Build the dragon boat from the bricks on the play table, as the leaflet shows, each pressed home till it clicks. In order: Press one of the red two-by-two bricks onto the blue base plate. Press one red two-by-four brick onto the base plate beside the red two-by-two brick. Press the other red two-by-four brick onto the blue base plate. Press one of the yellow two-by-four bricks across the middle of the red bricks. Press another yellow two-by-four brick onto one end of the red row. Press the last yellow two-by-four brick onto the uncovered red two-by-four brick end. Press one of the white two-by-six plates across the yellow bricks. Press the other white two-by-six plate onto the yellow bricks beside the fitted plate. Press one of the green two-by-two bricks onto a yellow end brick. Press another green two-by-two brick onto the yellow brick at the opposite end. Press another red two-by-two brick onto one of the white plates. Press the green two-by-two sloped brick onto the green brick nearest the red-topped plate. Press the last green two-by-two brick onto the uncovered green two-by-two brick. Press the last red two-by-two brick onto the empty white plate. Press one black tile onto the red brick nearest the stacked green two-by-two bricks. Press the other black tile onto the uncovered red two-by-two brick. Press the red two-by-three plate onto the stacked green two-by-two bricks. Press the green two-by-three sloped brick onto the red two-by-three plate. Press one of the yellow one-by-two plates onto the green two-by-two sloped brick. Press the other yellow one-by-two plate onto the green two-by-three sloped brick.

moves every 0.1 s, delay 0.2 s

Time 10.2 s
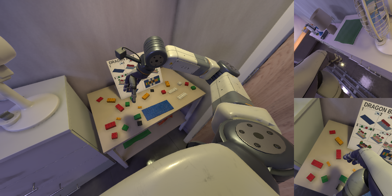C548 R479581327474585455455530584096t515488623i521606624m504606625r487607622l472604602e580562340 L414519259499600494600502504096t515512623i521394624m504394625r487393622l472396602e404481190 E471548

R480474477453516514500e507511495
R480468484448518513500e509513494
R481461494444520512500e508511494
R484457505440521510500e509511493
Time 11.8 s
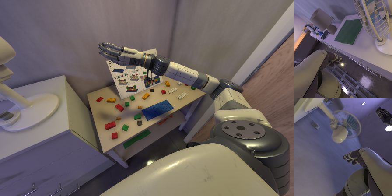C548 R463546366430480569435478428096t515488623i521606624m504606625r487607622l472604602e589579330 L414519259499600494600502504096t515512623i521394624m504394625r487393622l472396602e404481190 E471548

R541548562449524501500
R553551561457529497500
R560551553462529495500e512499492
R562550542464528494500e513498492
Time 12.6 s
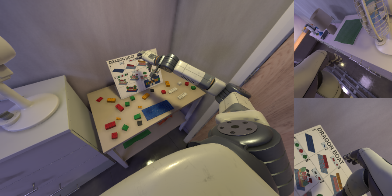C548 R498587404476578558431444547096t515488623i521606624m504606625r487607622l472604602e596581325 L414519259499600494600502504096t515512623i521394624m504394625r487393622l472396602e404481190 E471548

R546529499476518497500e508497494
R540524495479516497500e507497495
R534519493482514497500e506497496
R529516492484512497500e505498497
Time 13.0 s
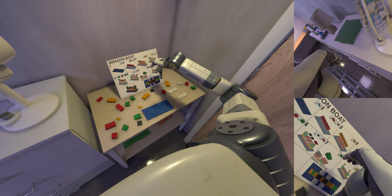C548 R519602405493596529448472581096t515488623i521606624m504606625r487607622l472604602e600579322 L414519259499600494600502504096t515512623i521394624m504394625r487393622l472396602e404481190 E471548

R523512492487510498500e504499497
R517509493490507498500
R512506495493505499500
R508503497496503499500
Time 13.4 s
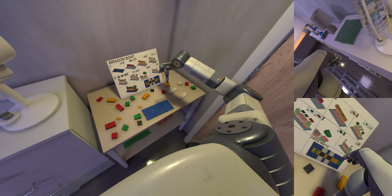C548 R532609401499600507463493593096t515488623i521606624m504606625r487607622l472604602e602578321 L414519259499600494600502504096t515512623i521394624m504394625r487393622l472396602e404481190 E471548

hold
hold
R500500500500500500500
hold
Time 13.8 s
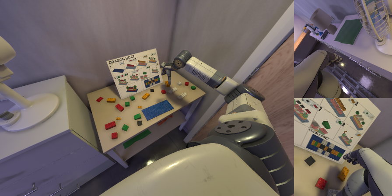C548 R535611399500600500468500595096t515488623i521606624m504606625r487607622l472604602e603578320 L414519259499600494600502504096t515512623i521394624m504394625r487393622l472396602e404481190 E471548

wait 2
Ri501500500r500495501
Rm501500500r500472499l501485506
Ri502500500m502500500r501440477l505454502
Rr502441452l507437478
Rr505466447l506452454
Rr503492467l504481457
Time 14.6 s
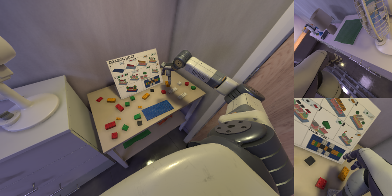C548 R536611399500600500468500595096t515488623i522606624m505606625r485574619l473586609e603578320 L414519259499600494600502504096t515512623i521394624m504394625r487393622l472396602e404481190 E471548

Rr500500489l500499478
Rr500500498l501500496
R499501500t500509501i501487501m500490500r499500499l501500497
R500504500t500512501i501485501m500488500
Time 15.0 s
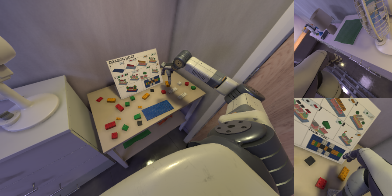C548 R536611399500600500468500595096t515488623i523606624m506606625r491540568l478539562e603578320 L414519259499600494600502504096t515512623i521394624m504394625r487393622l472396602e404481190 E471548

R500508500t500513501i500487500m500488500r500500499l500501498
R500512500t500512500i500489500m500488500
R499514500t500513500i500488500m500488500
R500516500t500512500i500495500m500488500
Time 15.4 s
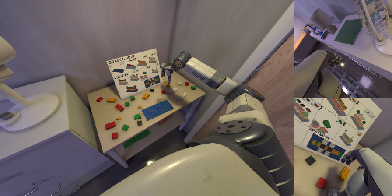C548 R536612399500600500468500595079t515499624i524591625m506595625r490540567l479539560e603578320 L414519259499600494600502504096t515512623i521394624m504394625r487393622l472396602e404481190 E471548

R500517500t500505500i500495500m500495500
R500517500t500504500m501496500
R500518500t500504500i500496500r500500499l500500499
R500518500t500501500i500499500m500498500l501500500
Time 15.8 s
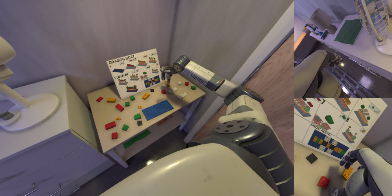C548 R535618399500600500468500595055t515512624i524582625m506582625r490540566l479539560e603580319 L414519259499600494600502504096t515512623i521394624m504394625r487393622l472396602e404481190 E471548

R500517500t500506500i500497500m500496500l500500499
R500516500t500499500i500501500m500499500l500500501
R500516500t500499500i500501500
R500517500r500500501
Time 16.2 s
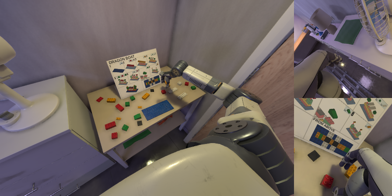C548 R535626399500600500468500595049t515515624i524578625m506579625r490540566l479539559e603582318 L414519259499600494600502504096t515512623i521394624m504394625r487393622l472396602e404481190 E471548

R500517500
R499515500
R499513500l500500499
R500510500
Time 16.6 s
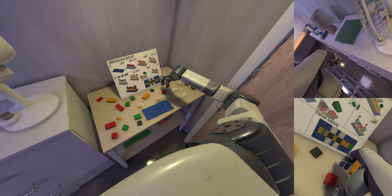C548 R535632399500600500468500595050t515514624i524579625m507579625r490540566l479539560e602585317 L414519259499600494600502504096t515512623i521394624m504394625r487393622l472396602e404481190 E471548

R501507500
hold
hold
hold
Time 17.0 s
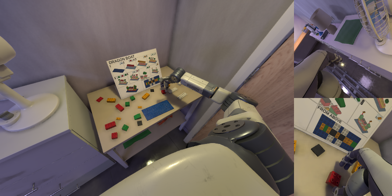C548 R535637399500600500468500595050t515514624i524579625m507579625r490540566l478539559e602586317 L414519259499600494600502504096t515512623i521394624m504394625r487393622l472396602e404481190 E471548

R499509500500499500500t500505500i500495500m500495500
R499517500
R500519499500499500500t500505500i500495500m500495500
R501512500t500504500i500495500m500495500
